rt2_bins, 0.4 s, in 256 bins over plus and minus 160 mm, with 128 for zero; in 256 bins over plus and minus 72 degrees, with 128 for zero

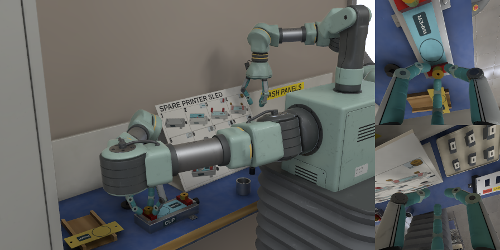R 527 -181 220, 0 0 -100, -70 -72 0, 35, tips 0 -25 146, 22 12 147, -22 13 147. L 334 404 56, 0 -1 -100, -95 -31 0, 33, tips 0 24 146, 21 -13 147, -21 -12 147. Base. Camera -637 947 672, 78 -54 -32, -57 -82 -1

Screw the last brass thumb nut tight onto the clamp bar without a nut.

0 128 128 128 128 128 128 193 128 128 128 128 128 128 128 128 128 128 128 130 129 128 209 196 128 128 128 128 128 128 128 128 128 128 128 128
